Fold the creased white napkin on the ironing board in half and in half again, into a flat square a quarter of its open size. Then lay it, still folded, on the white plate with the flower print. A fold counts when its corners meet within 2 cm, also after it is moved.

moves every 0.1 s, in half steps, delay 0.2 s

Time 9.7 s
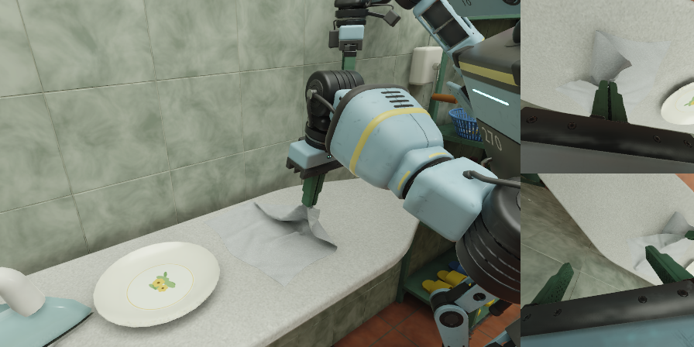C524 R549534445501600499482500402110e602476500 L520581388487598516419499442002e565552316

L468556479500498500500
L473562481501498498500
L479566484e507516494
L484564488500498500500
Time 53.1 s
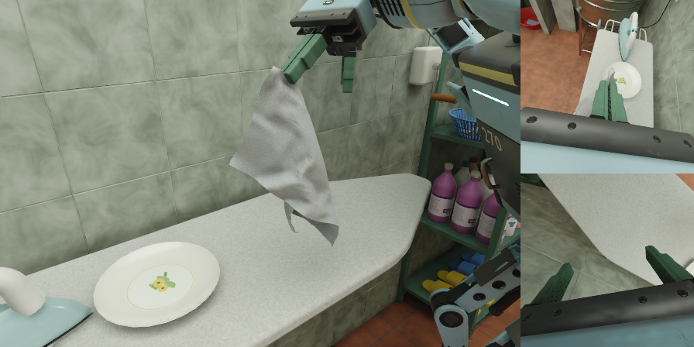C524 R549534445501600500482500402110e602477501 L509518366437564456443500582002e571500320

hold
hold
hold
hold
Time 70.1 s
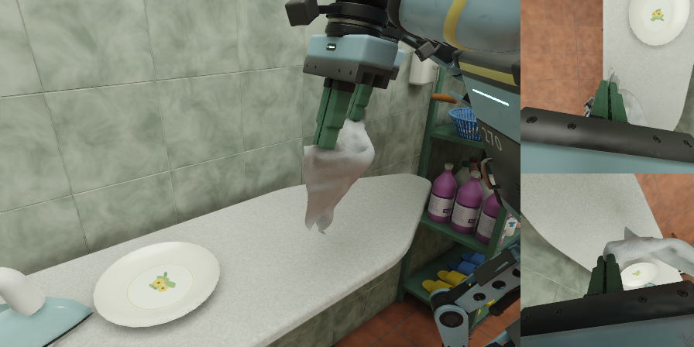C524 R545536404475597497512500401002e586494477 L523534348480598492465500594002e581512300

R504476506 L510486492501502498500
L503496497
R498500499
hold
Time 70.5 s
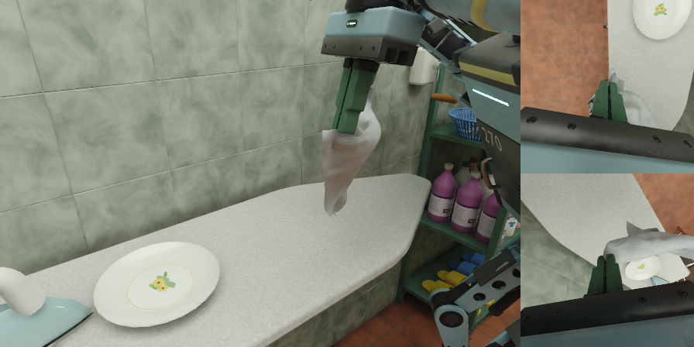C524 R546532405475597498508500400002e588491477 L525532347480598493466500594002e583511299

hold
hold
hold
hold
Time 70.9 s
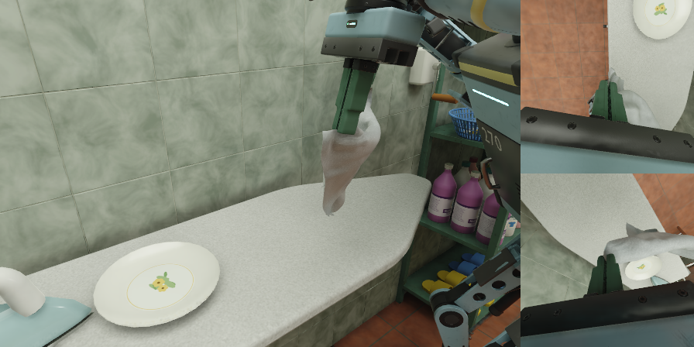C524 R546532405475597498508500400002e588491477 L525532347480598493466500594002e583511299

hold
hold
hold
hold
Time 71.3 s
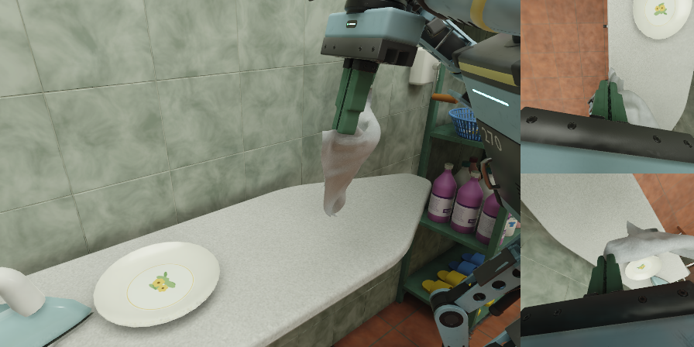C524 R546532405475597498508500400002e588491477 L525532347480598493466500594002e583511299

hold
hold
hold
Re489516499
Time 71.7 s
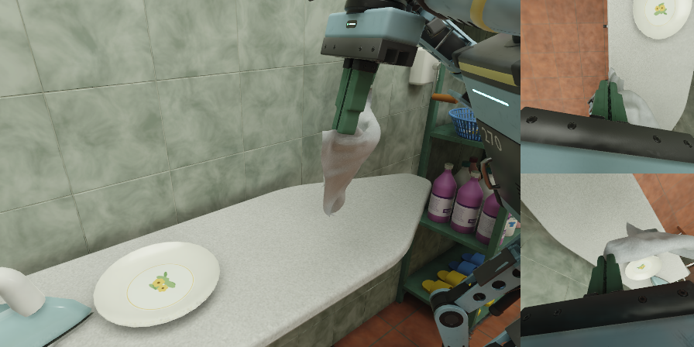C524 R545532405475597498508500400002e588491477 L525532347480598493466500594002e583511299

Re480532500
Re478538501
Re479536497
R512506499504498502500e483532499 L500506504500498500500
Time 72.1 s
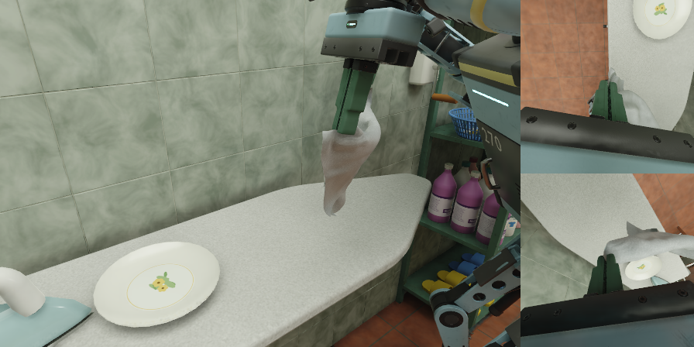C524 R545532405475597498508500400002e584496477 L525532347481598493466500594002e583511299

R528520496505492503500 L499520511501496498500
R541528492506486505500 L497528516502494496500
R545532492509484504500 L497532516502492496500
R545532492509484504500 L497532516501492498500
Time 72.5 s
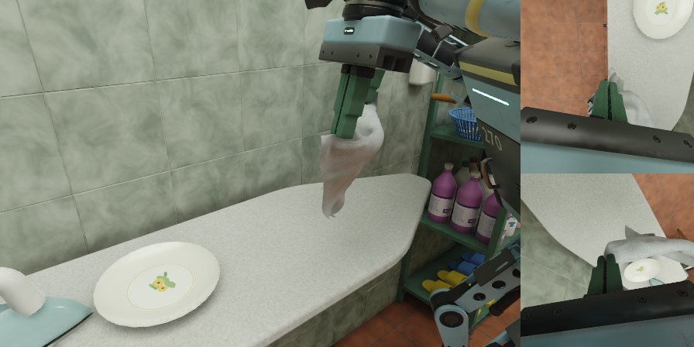C524 R551536404472596500514503401002e582501478 L525535349482598493464500593002e582512300

R544532491507484503500 L497530516501492498500
R529536494509484504500 L487536518501492498500
R503546497512484503500 L468548521501490498500
R483556499514484504500 L452556522500490500500
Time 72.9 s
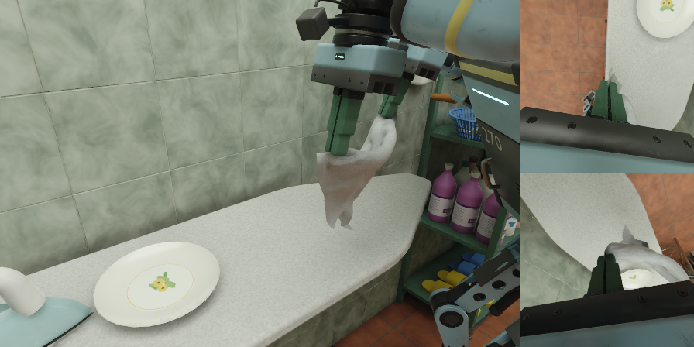C524 R559543403469595502525511404002e581502478 L523542353484598492458500591002e579514301

R475560497513484506500 L448558522500490500500
R470554504512486508500 L446554526499490502500e470506532
R460544519513490510500 L446544530498494504500
R451538530513492510500 L445538534497496507500
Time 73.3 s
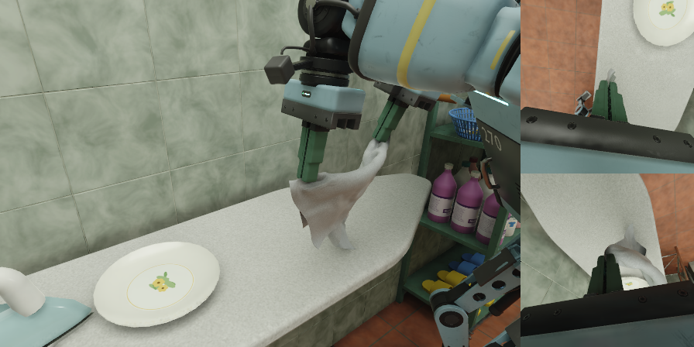C524 R554555403465593507535521409002e580507475 L513555358485599491451501587002e573516307

R446538530512492512500 L444538536497496507500
R446538530512492512500 L443540538497496505500
R449538529512492512500 L442538535497498505500
R454536527511494509500 L447536535497498507500
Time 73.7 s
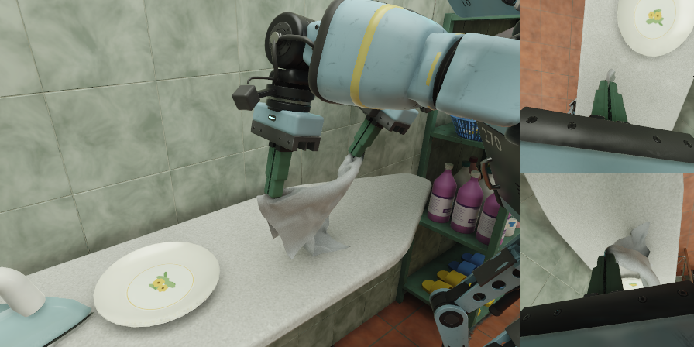C524 R543563409456589513538532413002e578510478 L501563365482598488448501586002e565518317

R460536524510494507500 L453536535497494505500e473508549
R468534522509496504500e492524507 L456534533497492505500e475504550
R470534522509496504500e493524506 L456534533497494505500
R476528518507496503500e494520504 L466528526498496504500
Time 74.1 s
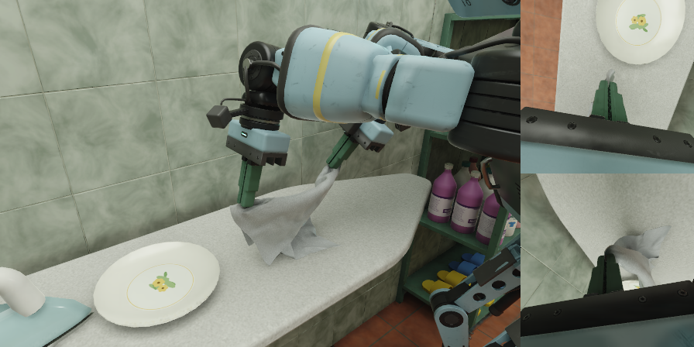C524 R534571414451585518540540418002e577514479 L490571372479597485445501583002e559520328

R488512508e498506499
Re500500500 L497498501
hold
hold
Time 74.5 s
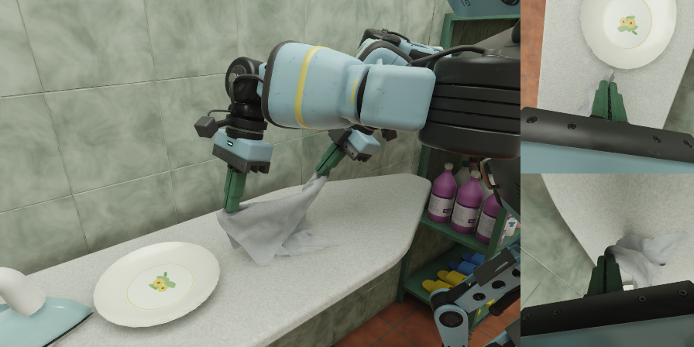C524 R531575417449584520541543420002e576517480 L485575376478596484443500583002e556522334

hold
hold
L500500500
hold
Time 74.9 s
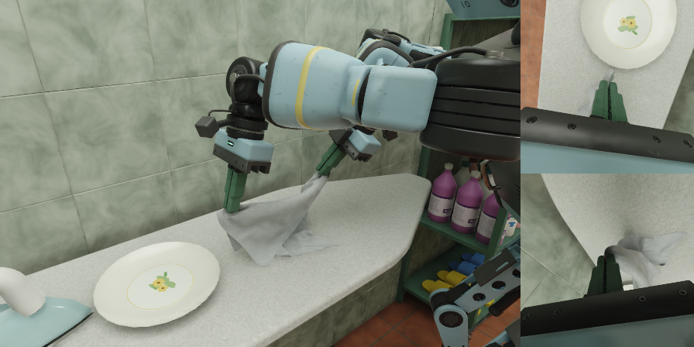C524 R531575417449584520541543420002e576517480 L485574376477596484443500583002e556522333

hold
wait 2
Re503490495
Re509470491
Re513458486
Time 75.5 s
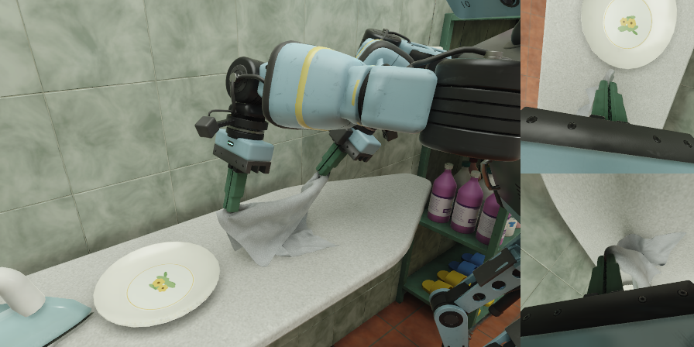C524 R531575417449584520541543420002e576516480 L485574376478596484444500583002e556522334

Re515456483
hold
hold
L500502500
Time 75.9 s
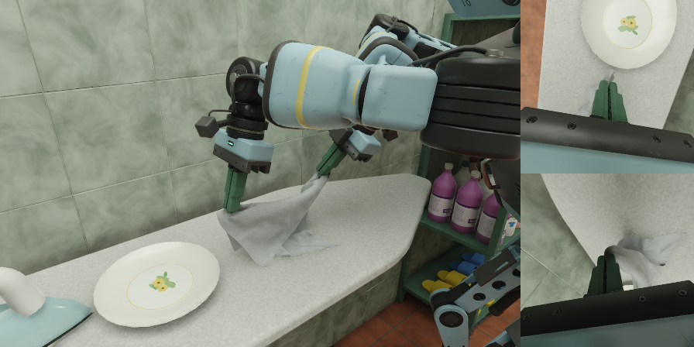C524 R531574417449584520540544420002e579508477 L485574376477596484444500583002e556522334

hold
hold
L505528518502500496500
L511558534505500494500
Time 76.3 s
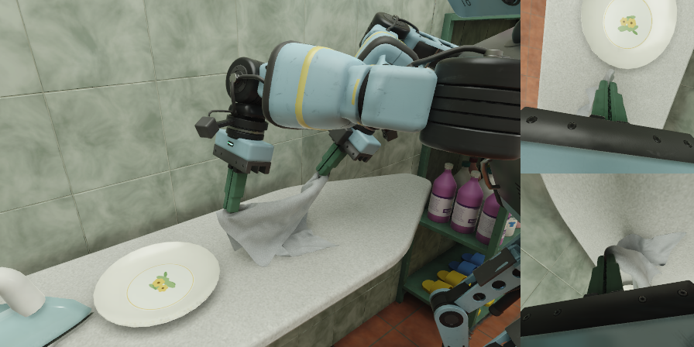C524 R531575417449584520541543420002e579508477 L485574376478596484444500583002e556522334

L513574543505500494500
L514568542505500494500
L514560533505500494500
L511552525
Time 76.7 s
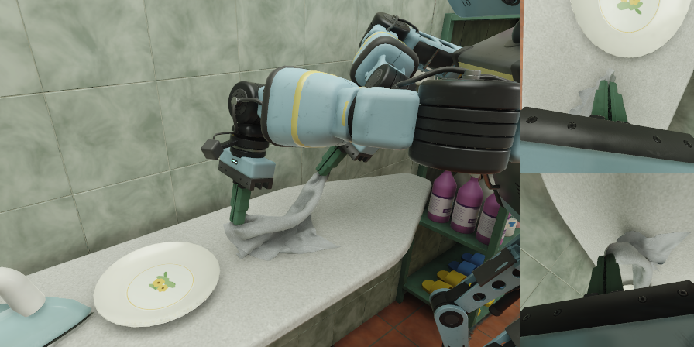C524 R531575417449584520541543420002e579508477 L488588384482598487444500583002e554529338

L510550522502500496500
L509546519502500496512
L506528511e499506506
hold
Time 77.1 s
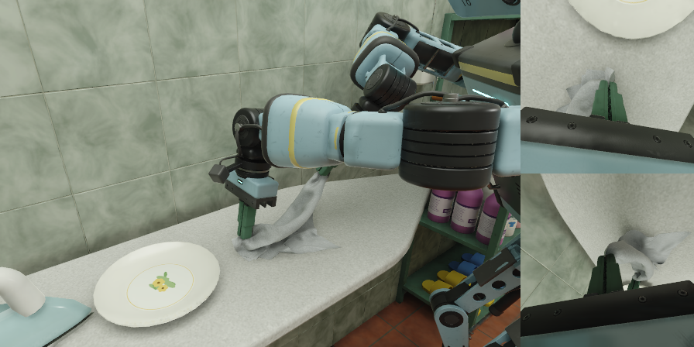C524 R531575417449584520541543420002e579508477 L490599389485598489443500582012e553535340

hold
L500500500501500498514
L500496500
R502502501 L500486500500500500503
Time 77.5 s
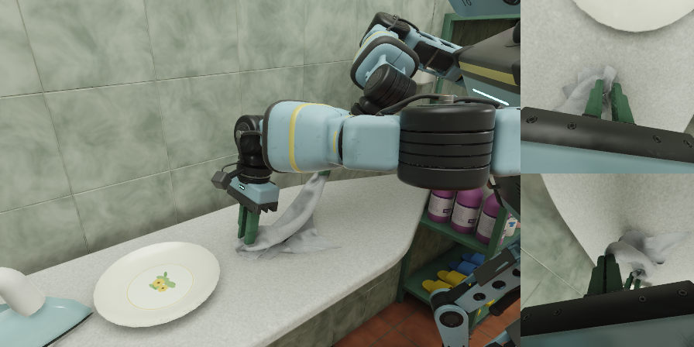C524 R531575417449584520541543420002e579508477 L490600389486598490443500582027e553534341

R516504509502500501500 L500452500
R528508520 L502428501500498500500
R533508524501498503500 L515438500502484501500
R533510524501498503500e506484520 L529468498504470500503
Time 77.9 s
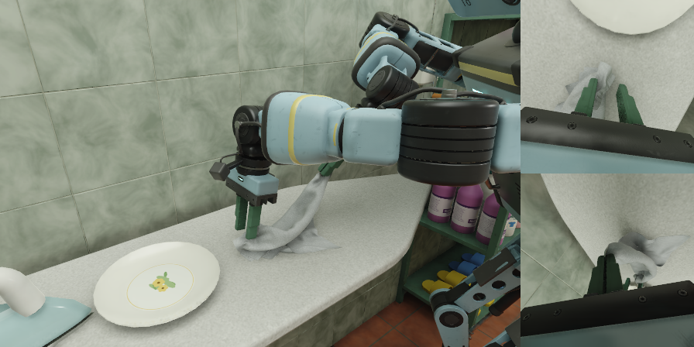C524 R534576419449584520541544420002e579507479 L490591389486598490443500582030e553531340

R534512522501500503500 L535484496504464500500
R534510522501500503500 L535488496504464500500
R536510523 L538488500504464500500e507488481
R533510524501500503500 L538488498504464500504e507488479
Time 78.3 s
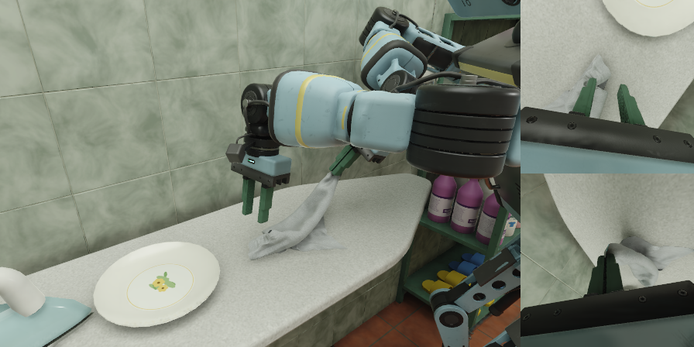C524 R541578424447582520540545420002e580505484 L497586389488599490425498566033e555528336

R527508519 L538490498504464500500e507490481
R521506512502500501500 L538492498505464498500e509490480
R510502507 L538494498505464498500
L538494498504464500504
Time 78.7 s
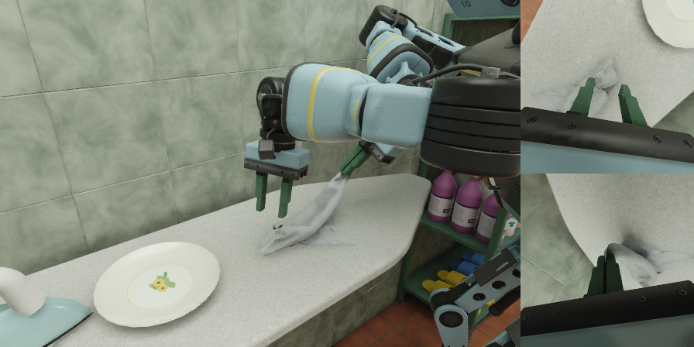C524 R547579428445581520539546421002e581503487 L506584388491599490410496543037e556526331

L540502499504464500500
L538494500506464501500
L538496498504464500500
L538498498504464500503
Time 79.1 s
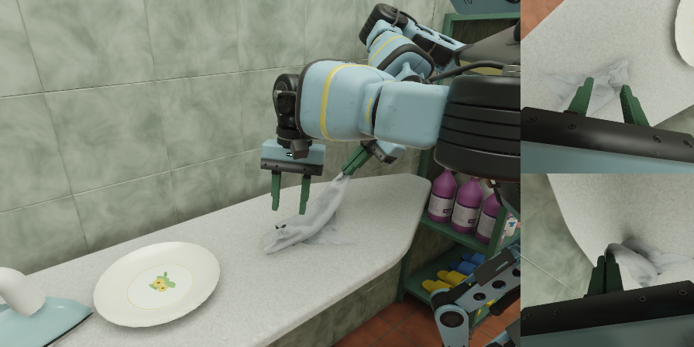C524 R548580428445581521539547421002e581503487 L514583388493599492402494517041e558525327

L539500501504464500500
L539500501505464498500e508496484
L538502498505464498500e511492481
L538502498504464500500
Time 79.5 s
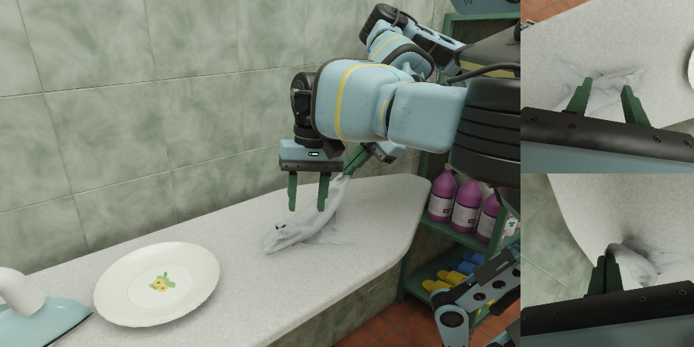C524 R548580428445581520539546421002e581503487 L523582388495600493401494490044e560525323

L538500500506464501500
L541516497505464498500
L536508499504464500500
L536510499504464500500
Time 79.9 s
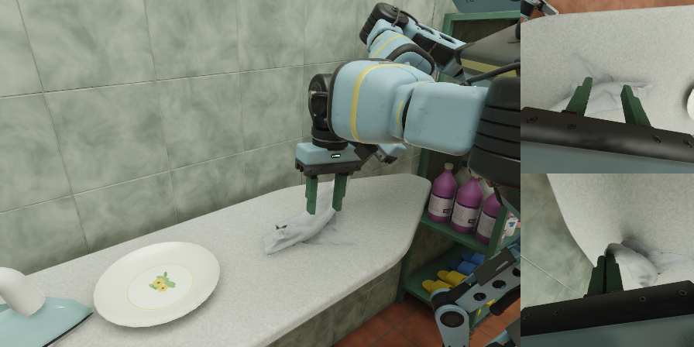C524 R548580428445581520539546421002e581503486 L531583388496600496407495464044e563525318

L529510500504470500500
L520508500503480499500
L509504500500490500500
L503502499
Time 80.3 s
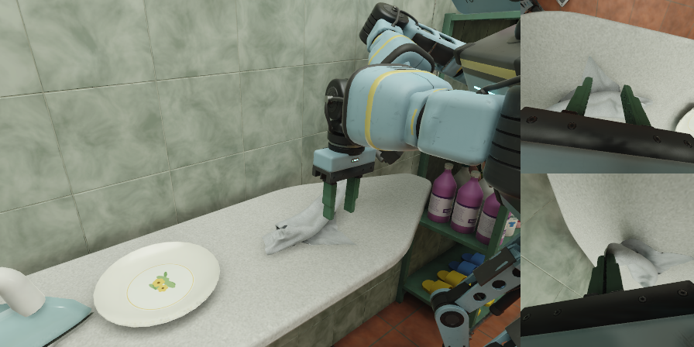C524 R548580428445581521539547421002e581503486 L537585388497600498417496444044e564526316

hold
hold
L510518518507506503493
L520536533513512506486
L521546536515514507500
